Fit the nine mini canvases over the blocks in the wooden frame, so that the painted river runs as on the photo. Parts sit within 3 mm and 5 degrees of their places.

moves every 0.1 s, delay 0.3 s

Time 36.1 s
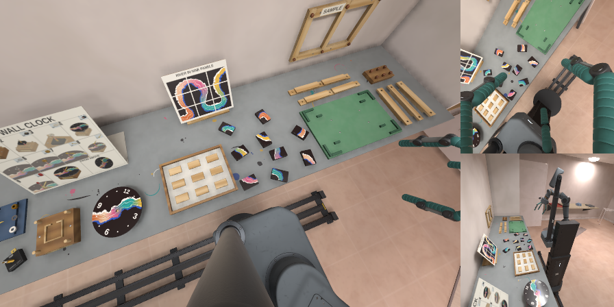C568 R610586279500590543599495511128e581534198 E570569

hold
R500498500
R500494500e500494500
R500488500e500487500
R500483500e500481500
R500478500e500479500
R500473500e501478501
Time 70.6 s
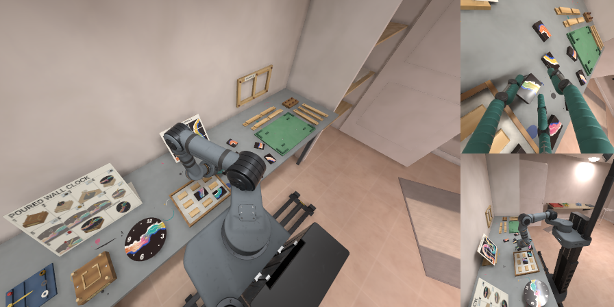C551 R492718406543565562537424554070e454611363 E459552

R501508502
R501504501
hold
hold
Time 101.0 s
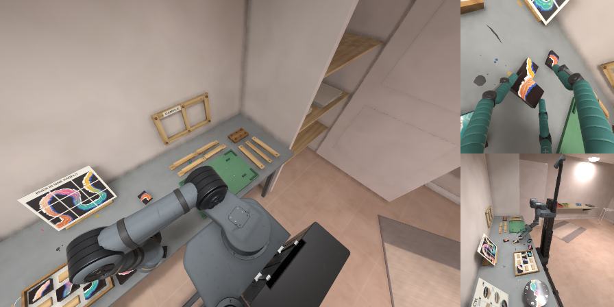C551 R395710314452566558457425551089e425603267 E459552

B500507500
B500508500
B500509500
B500510500
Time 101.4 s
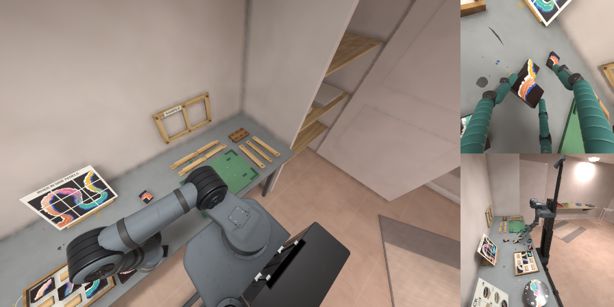C551 R395710314452566558457425551089e425603267 E459552

B500510500
B500510500
B500510500
B501510500
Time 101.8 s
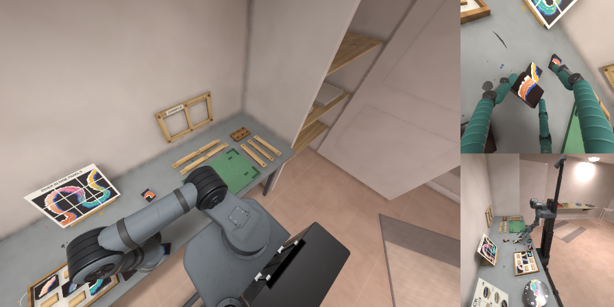C551 R395710314452566558457425551089e425603267 E459552

B501509500
B500508500
B499507500
B500506500
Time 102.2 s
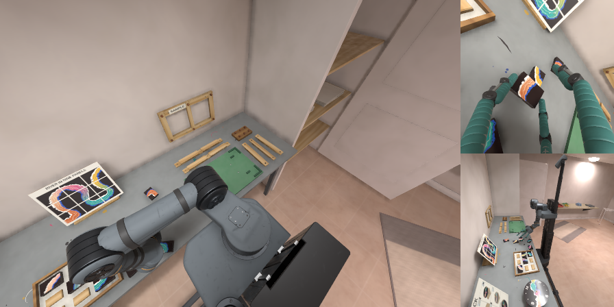C551 R395710314452566558457425551089e425603267 E459552

B501504500
B500502500
hold
B500501500
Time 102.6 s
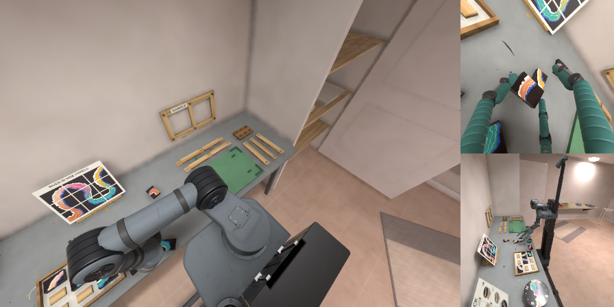C551 R395710314452566558457425550089e425603267 E459552

B500503500
B500505500
B500506499
B500507499
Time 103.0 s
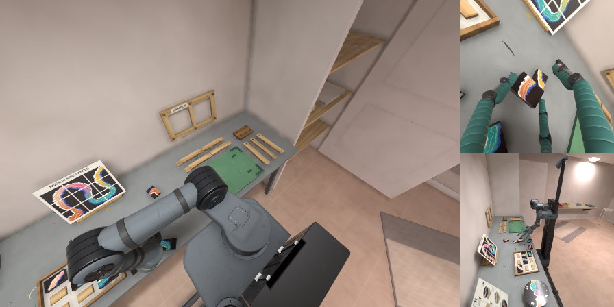C551 R395710314452566558458425551089e425603267 E459552

B500508500
B500509500
B501510500
B501510500
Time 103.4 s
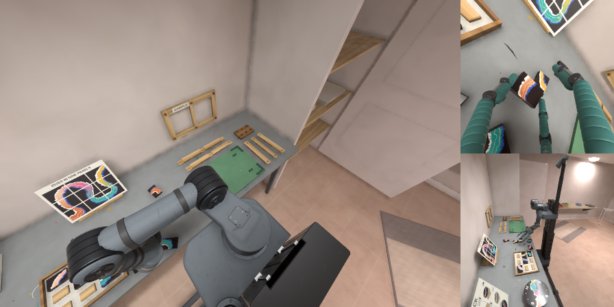C551 R395710314452566558457425551089e425603267 E459552

B500510500
B500510500
B500510500
B500509500
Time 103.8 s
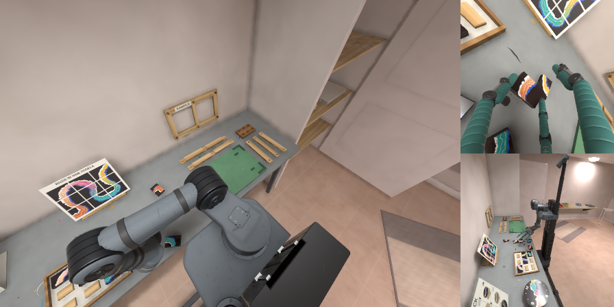C551 R395710314452566558457425551089e425603267 E459552

B500508500
B500507500
B500505500
B500504500
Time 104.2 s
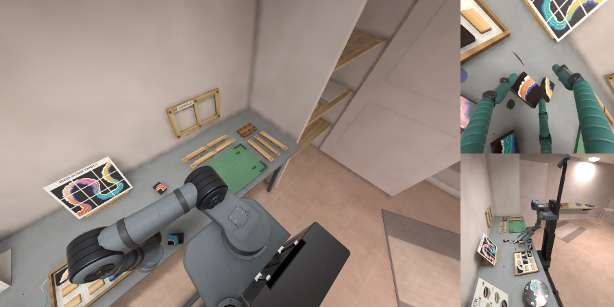C551 R395710314452566558457425551089e425603267 E459552

hold
hold
B500501500
B500503500
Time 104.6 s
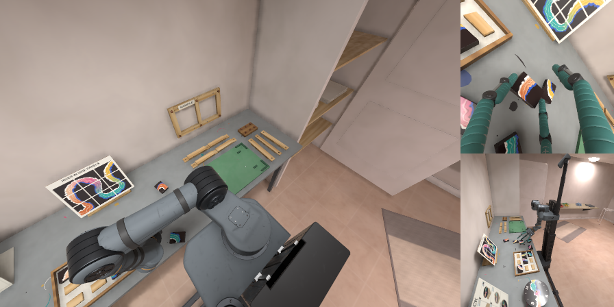C551 R395710314452566558457425550089e425603267 E459552

B500505500
B500506500
B500507500
B500508500
